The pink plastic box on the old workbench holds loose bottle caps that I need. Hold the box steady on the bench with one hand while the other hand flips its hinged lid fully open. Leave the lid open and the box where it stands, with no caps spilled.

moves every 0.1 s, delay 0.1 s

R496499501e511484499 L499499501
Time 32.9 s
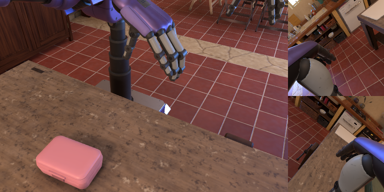C538 R507602429500600500587500451168t526481716i537682718m507683719r478684713l451681680e354551457 L628600532500600500413500549168t526519716i537318718m507317719r478316713l451319680e619563665

Lt512493502i501494498m500498500
Lt564454501i503474488m500484498r499493498l499499499
Lt600402477i507449470m500460492r498479493l495492495
Lt586360441i508442458m500440479r494449474l489482488
Lt515352419i506461468m501438465r493449471l482468473
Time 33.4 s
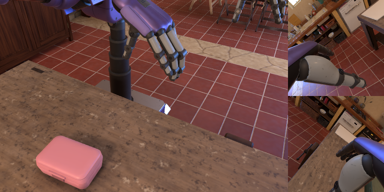C538 R507602429500600500587500451168t526481716i537682718m507683719r478684713l451681680e354549457 L628600532500600500413500549140t616450707i542280699m507286715r477300708l449318679e619563665

Lt468396437i503483482m501466477r494459470l484473474
Lt466452471i502493492m501482484r497484486l491485484
Lt486489494m500495495l496493492
R497500500 Lt496507511i503509507m500548530r501523518l499501500
Lt488520523i504524520m500647526r506600536l504543524
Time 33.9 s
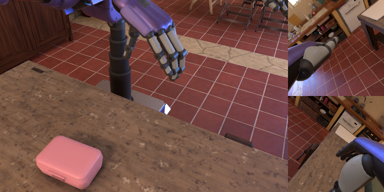C538 R507602429500600500587500451168t526481716i537682718m507683719r478684713l451681680e354549457 L628600532500600500413500549050t603323633i546256679m508237684r470252676l432290656e619563665

Lt473530528i504541528m501685455r511669488l520619513
Lt463530519i503529517m502631401r511649413l529637453
Lt468521510i502515507m501544410r506574395l520589415
Lt482508502i501504501l512525436
Lt496505502i500499498m500498488l504500479
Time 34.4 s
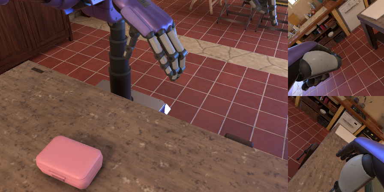C538 R507602429500600500587500451168t526481716i537682718m507683719r478684713l451681680e354549457 L628600532500600501413499549000t559360665i550308715m509431619r483436611l460437609e619563664

Lt500503501i500496497r500499496l502499497
Ri499500500m500497500 Lt500502500i500496497l501499497
Ri496500500m500466497r500482502l500496502 Lt499501499i501494497m500500499l501499497
Ri493500499m501423474r501428489l503461511 Ll500499497
Ri492500499m503406433r503397448l510407492 Lt500501500i501493496l500499497
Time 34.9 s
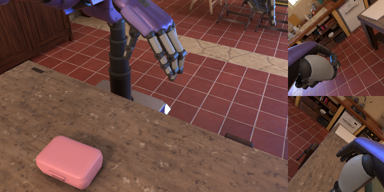C538 R507602429500600500587500451164t526482716i534682718m507660718r478672714l451677682e354549457 L628600532500600500413500549000t557363665i549314717m509430612r483434603l462435598e619563665

Ri494500499m503434426r504414407l513395443 Li501493496
Rm503473448r503462420l509435421 Li501493496
Rr502494459l502483439 Li501493496
Rm501498489l500501478 Li501493496
Rm500500492r500500497l500502492 Li501493496
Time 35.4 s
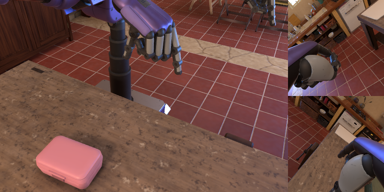C538 R507602429500600500587500451122t526481716i527682717m511576637r483570618l462567611e354549457 L628600532500600500413500549000t557363665i549314717m509430612r483434603l462434596e619563665

Rl501501495 Li501493496
R492500500500501499500e506492499 L494500499499500501500i501493496
R487502498500503497500e499492504 L488501496498500502500i501493496
R484503496501504496500r500501500e495493506 L484502494498500503500i501493496
R480504494501505497500e493488509 L480501492498499504500i501493496
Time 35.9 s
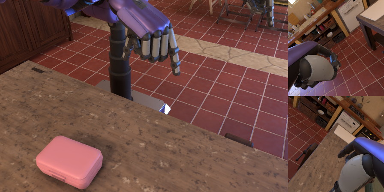C538 R505603428503600501586498448122t526481716i527682717m511576630r482570616l463568605e351548460 L625601531497600498413499549000t557363665i549314717m509430612r483434603l462434596e619564664

R476506493501507496500e489481516 L475503490497499506500i501493496
R473507492501509495500e487479520 L471505488497500508500i501493496
R468508491502510495500e486485520 L467506486496500509500i501493496
R463510489502512494500 L461507483495500510500i501493496
R460513488503513493500 L457509481494499511500i501493496
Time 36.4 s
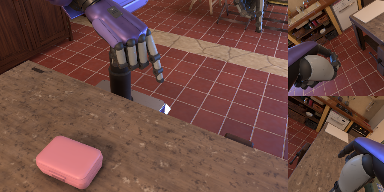C538 R492608423515599503576490435122t526481716i527682717m511576630r482570616l463568605e336537477 L610604524484598493413489548000t557363665i549314717m509430612r483434603l462434596e618568659

R459512488503513493500 L455510481494499511500i501493496
R459512488503513494500 L456509481494500511500i501493496e494524485
R459513487503514494500 L456511480494500512500i501493496e494524486
R460514488503514494500 L457510480494499513500i501493496
R459514488503513494500 L456511480494499513500i501493496
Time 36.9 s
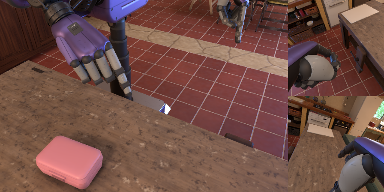C538 R471615416534594502554483417122t526481716i527682717m511576630r482570616l463568605e319534501 L584609512464591483416476549000t557363665i549314717m509430612r483434603l462434596e615579651

R460514488503513494500 L456510480494500512500i501493496
R460515488503513495500 L456512481494500512500i501493496
R460515488503514494500 L456512481494499512500i501493496
R460515489503514494500 L456513480493499512500i501493496e491531491
R461516489504513494500 L455513480493500512500i501493496e495519496
